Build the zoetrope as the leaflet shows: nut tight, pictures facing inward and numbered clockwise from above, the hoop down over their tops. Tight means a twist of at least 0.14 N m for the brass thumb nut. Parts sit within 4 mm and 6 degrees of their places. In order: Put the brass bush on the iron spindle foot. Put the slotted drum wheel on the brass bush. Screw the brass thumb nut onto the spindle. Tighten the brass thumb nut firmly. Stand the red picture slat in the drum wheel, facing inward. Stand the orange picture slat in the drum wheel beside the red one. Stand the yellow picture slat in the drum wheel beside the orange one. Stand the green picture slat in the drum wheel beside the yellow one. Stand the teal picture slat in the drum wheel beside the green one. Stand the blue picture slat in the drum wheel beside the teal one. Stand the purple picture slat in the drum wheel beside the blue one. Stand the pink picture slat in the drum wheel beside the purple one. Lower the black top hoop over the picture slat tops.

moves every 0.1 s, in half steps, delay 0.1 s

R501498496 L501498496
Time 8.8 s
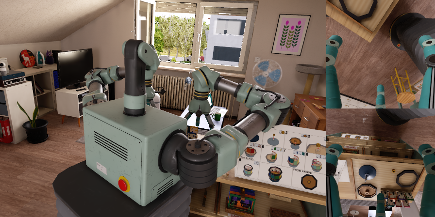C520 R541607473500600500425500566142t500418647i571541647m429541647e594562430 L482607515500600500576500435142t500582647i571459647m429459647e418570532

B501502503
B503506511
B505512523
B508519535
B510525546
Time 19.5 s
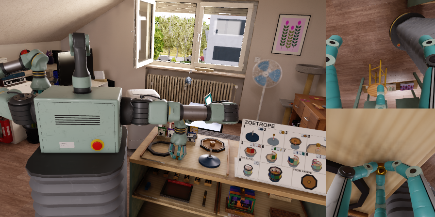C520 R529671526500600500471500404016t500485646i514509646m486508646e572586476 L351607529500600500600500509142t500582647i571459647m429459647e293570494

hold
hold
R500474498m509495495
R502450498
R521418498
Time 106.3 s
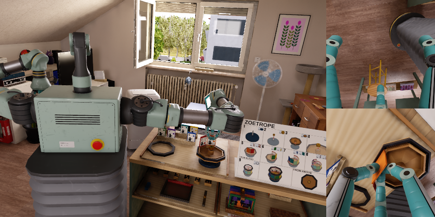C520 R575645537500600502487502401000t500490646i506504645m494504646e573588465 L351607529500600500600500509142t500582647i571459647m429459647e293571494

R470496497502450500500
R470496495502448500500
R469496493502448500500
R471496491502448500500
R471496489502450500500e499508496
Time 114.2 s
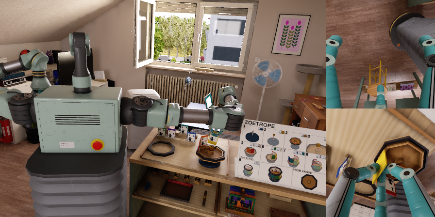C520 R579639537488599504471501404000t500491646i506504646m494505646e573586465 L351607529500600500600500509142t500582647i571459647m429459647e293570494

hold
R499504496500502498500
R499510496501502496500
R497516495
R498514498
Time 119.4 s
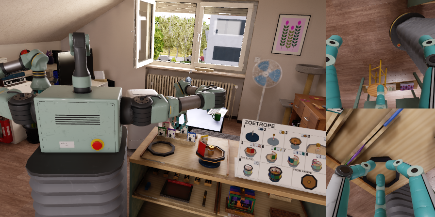C520 R522644569501600500492500400023t500480647i517510647m483510647e561577507 L351607529500600500600500509142t500582647i571459647m429459647e293570494

R383522589502544500500
R402526572502536502500
R426530552502528500500
R456524529
hold
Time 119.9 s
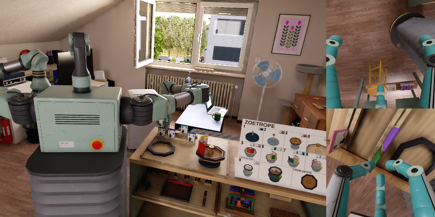C520 R506649581500600499473500404023t500480647i517510647m483510647e548579524 L350607529500600500600500509142t500582647i571459647m429459647e293570494

hold
hold
hold
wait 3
R500498498
R502498498
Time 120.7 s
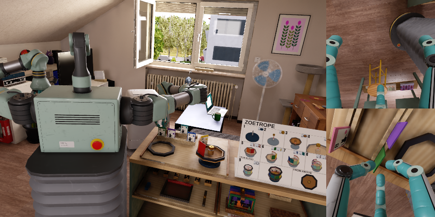C520 R506650582500600500472500404023t500480647i517510647m483510647e547580525 L350607529500600500600500509142t500582647i571459647m429459647e293570494

hold
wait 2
R500514498t500505500i495498500m504498500
R500532498i495497500m505497500
R500542498t500505500i495497500
R500540500t500505500i495497500m505497500
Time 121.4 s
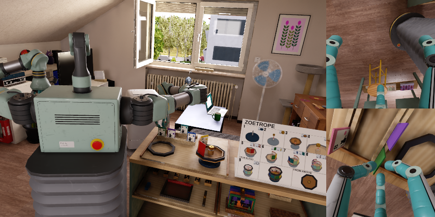C520 R506652582500600500472500404015t500485647i513508647m487508647e547582525 L350607529500600500600500509142t500582647i571459647m429459647e293570494

R500526500t500505500i495497500m505497500
Rt500505500i494497500m505497500
Rt500501499i494497499m505497499
Rt500503498i496497497m503498498
Rt500508496i492494494m508494494
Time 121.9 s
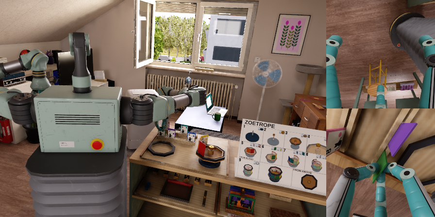C520 R506657582500600500472500404004t500489647i507505648m492505647e547583526 L350607529500600500600500509142t500582647i571459647m429459647e293570494

Rt500513494i488491491m513491491
Rt500514493i486490490m514490490
hold
hold
R499476496
R500452498
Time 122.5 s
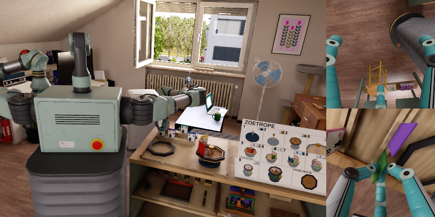C520 R506657582500600500472500404000t500490646i506504646m494504646e547583526 L350607529500600500600500509142t500582647i571459647m429459647e293570494

R500414498
R503390496
R521384485500500502500i488489491m512490491
R543396473
R577428456499502504500
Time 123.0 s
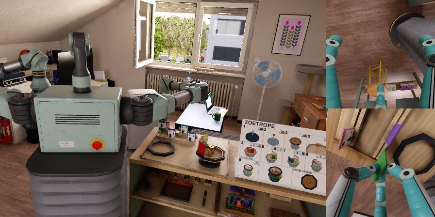C520 R508639581500600500472500404000t500490646i506504646m494504646e549575523 L350607529500600500600500509142t500582647i571459647m429459647e293570494

R603460445501502504500
R619484435501502504500
R625496432501500504500
R628500431501500504500
R628500431501500504500
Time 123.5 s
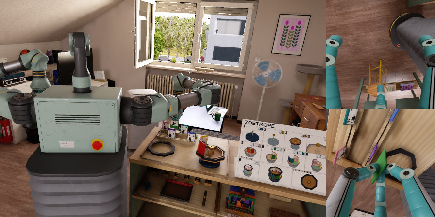C520 R533634568496600501471500404000t500490646i506504646m494504646e562575505 L351607529500600500600500509142t500582647i571459647m429459647e293570494

R625500432501500504500
R626500430501502504500
R626500430501502504500
R628500431501502504500t500514492i489488491m511489491
R626504430501500506500
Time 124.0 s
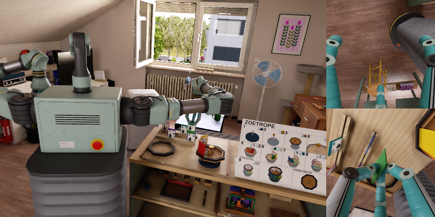C520 R557635556493600503470500405000t500490646i506504646m494504645e570579486 L351607529500600500600500509142t500582647i571459647m429459647e293570494

R624510430503500507500
R617516425503500509500
R605520419503500507500
R577520420
R546516425502500502500e505524438
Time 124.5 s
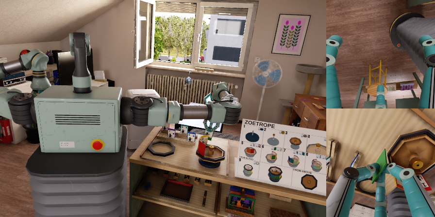C520 R577638543488599504470500405000t500490646i506504646m494504645e573583471 L351607529500600500600500509142t500582647i571459647m429459647e293570494

R519508447
hold
hold
hold
Ri490488491m510489492
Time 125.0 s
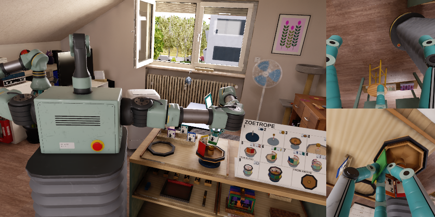C520 R579639536488599504470501405000t500490646i506504646m494504645e573586465 L351607529500600500600500509142t500582647i571459647m429459647e294571494

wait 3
R497496495
hold
hold
Ri491488492
hold
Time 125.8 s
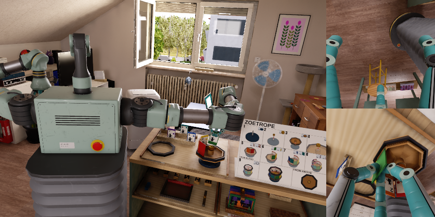C520 R579639536488599504470500405000t500490646i506503646m494504645e573586464 L351607529500600500600500509142t500582647i571459647m429459647e294571494

Rt500513493i485491490m514492490
hold
hold
R496502497502502498500
R496510497504502499500
R496514497
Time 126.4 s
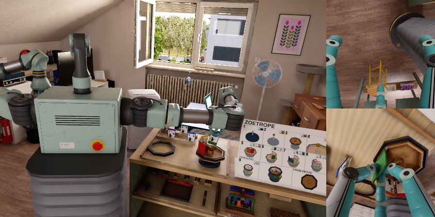C520 R579641536488599505469501405000t500490646i505504646m494504645e573586464 L351607529500600500600500509142t500582647i571459647m429459647e294571494

R498514498
R503510496
R505506497500502498500
R501506496499502492500
R492508499499502484500
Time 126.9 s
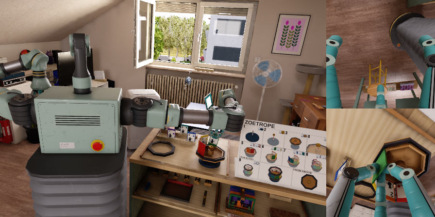C520 R580643536489599506469502405000t500490646i505504646m494504645e573586463 L351607529500600500600500509142t500582647i571459647m429459647e294571494

R484510499498500479500
R480510501498496477500
R475506502499484484500
R473502501500470490500
R471498501501460496500
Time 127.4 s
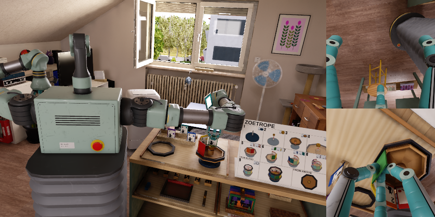C520 R576645537501600505478505403000t500490646i505504646m494504645e573586463 L351607529500600500600500509142t500582647i571459647m429459647e294571494

R471496501502454498500
R472496499502450500500
R470498497502448500500
R470498495502448500500e498504502
R471496493502448500500e498508498
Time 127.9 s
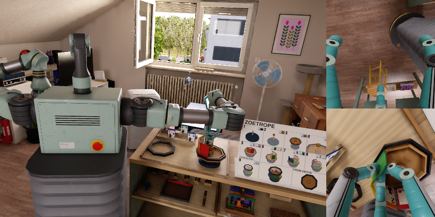C520 R571645537500600506508506400000t500490646i505504646m494504645e573586463 L351607529500600500600500509142t500582647i571459647m429459647e294571494

R471496491502448500500
R471496489502450500500
R474498487502452500500
R476498488502456500500
R483496491500468500500
